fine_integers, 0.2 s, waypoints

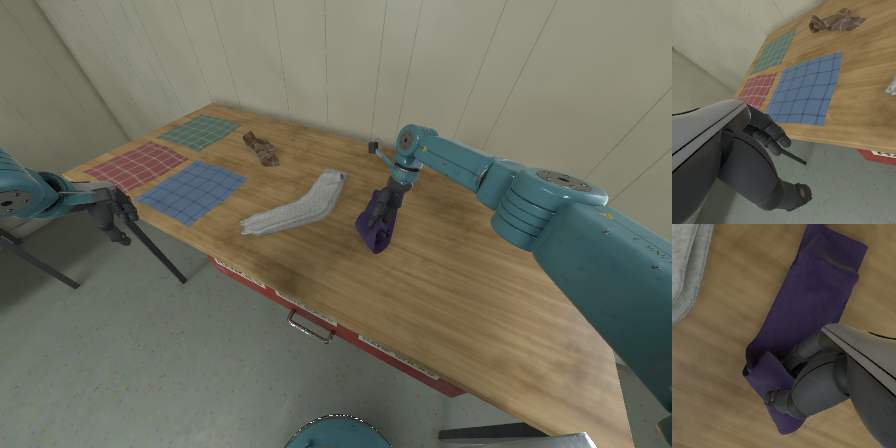R 569 -137 849, -58 62 -53, 36 -39 -85, 11, tips 16 35 125, 21 61 126, 5 60 126. L 516 380 953, 0 0 -100, -95 -30 0, 50, tips 15 -14 124, 21 -79 125, 4 -79 125. Base. Head -5 48. Camera 165 -7 1314, 67 -6 -74, -9 -100 0
56936,-13693,84908,-20107,-7958,4479,1124,1573,3456,12458,2095,6128,12559,457,6032,12550,51551,37955,95259,25288,-18561,-28,4991,1475,-1432,12437,2107,-7914,12522,395,-7933,12534,0,0,0,-865,8388

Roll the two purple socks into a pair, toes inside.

57346,-14038,84478,-19527,-8150,4803,765,1486,3751,12431,2089,6002,12530,460,5962,12491,51535,37957,95249,25282,-18557,-21,5014,1487,-1404,12437,2101,-7900,12525,400,-7885,12530,7,24,-1,-862,8388
